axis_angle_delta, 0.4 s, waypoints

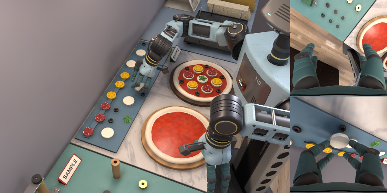R 497 -224 71, 42 -6 -91, 15 99 0, 43, tips 18 -28 131, 19 32 131, -19 20 130, -19 -20 130. L 417 317 267, 0 0 -100, 0 -100 0, 112, tips 19 66 131, 19 -66 131, -19 -66 131, -19 66 131. Base. Camera 676 659 964, -16 -66 -73, -98 22 2

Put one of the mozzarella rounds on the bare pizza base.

right position: -5.5 10.0 0.4; rotation: -0.10 -0.06 0.99 1.5; gripper: 2.8; thumb: 0.0 0.2 -0.1; index: 0.0 -0.3 0.0; middle: 0.0 0.2 0.1; ring: 0.0 -0.2 0.1
left position: 0.0 0.1 0.0; rotation: -0.53 -0.85 0.00 0.1
base: 0.0 0.0 0.0
